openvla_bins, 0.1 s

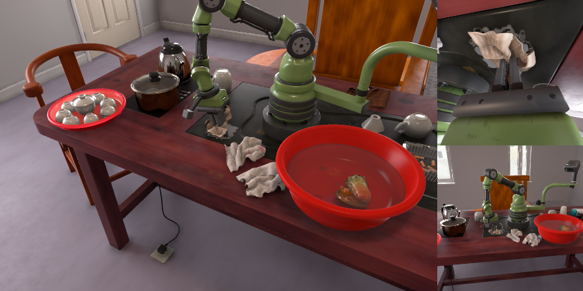R 1 -79 1061, 30 76 58, -83 -10 55, 4. Camera 593, -4 -80 -60

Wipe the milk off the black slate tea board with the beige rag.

126 130 125 128 128 128 0
